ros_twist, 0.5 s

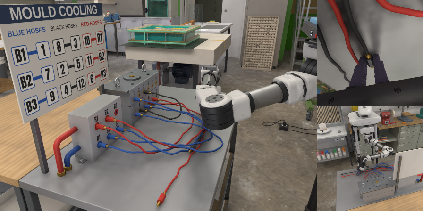R 637 -243 15, 10 -48 -87, 98 20 0, 15. Base. Camera 424 891 489, 35 -85 -38, -93 -38 -2

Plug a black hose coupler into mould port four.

twist: {linear: {x: 0.001, y: 0.004, z: 0.077}, angular: {x: 0.00, y: 0.00, z: 0.12}}
gripper: {position: 0.000}
cmd_vel: {linear: {x: 0.000, y: 0.000}, angular: {z: 0.000}}
